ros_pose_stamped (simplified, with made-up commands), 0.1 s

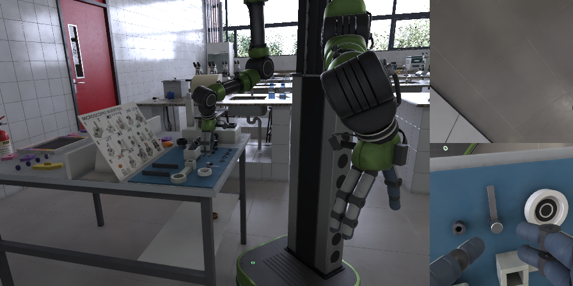R 347 -179 73, 16 14 -98, 69 69 21, 28, tips 0 -24 145, 12 22 147, -12 22 147. L 443 594 175, 0 0 -100, -100 0 0, 126, tips 0 75 145, 12 -74 147, -12 -74 147. Base. Camera 889 856 438, -47 -84 -27, -87 50 -4
right_pose: {position: {x: 0.3474, y: -0.1792, z: 0.0733}, orientation: {x: 0.382, y: 0.918, z: 0.095, w: 0.050}}
right_gripper: {position: 0.0284}
right_thumb: {thumb_x: 0.0000, thumb_y: -0.0237, thumb_z: 0.1455}
right_index: {index_x: 0.0115, index_y: 0.0220, index_z: 0.1465}
right_middle: {middle_x: -0.0115, middle_y: 0.0217, middle_z: 0.1466}
left_pose: {position: {x: 0.4429, y: 0.5938, z: 0.1753}, orientation: {x: 0.707, y: -0.707, z: 0.000, w: 0.001}}
left_gripper: {position: 0.1261}
left_thumb: {thumb_x: 0.0000, thumb_y: 0.0752, thumb_z: 0.1454}
left_index: {index_x: 0.0115, index_y: -0.0741, index_z: 0.1465}
left_middle: {middle_x: -0.0115, middle_y: -0.0741, middle_z: 0.1465}
base: {forward: 0.0000, left: 0.0000, turn_left: 0.000}

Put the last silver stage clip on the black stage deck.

right_pose: {position: {x: 0.3484, y: -0.1793, z: 0.0680}, orientation: {x: 0.382, y: 0.918, z: 0.095, w: 0.049}}
right_gripper: {position: 0.0229}
right_thumb: {thumb_x: 0.0000, thumb_y: -0.0187, thumb_z: 0.1455}
right_index: {index_x: 0.0115, index_y: 0.0170, index_z: 0.1465}
right_middle: {middle_x: -0.0115, middle_y: 0.0167, middle_z: 0.1466}
left_pose: {position: {x: 0.4430, y: 0.5940, z: 0.1752}, orientation: {x: 0.707, y: -0.707, z: 0.000, w: 0.002}}
base: {forward: 0.0002, left: 0.0001, turn_left: 0.000}
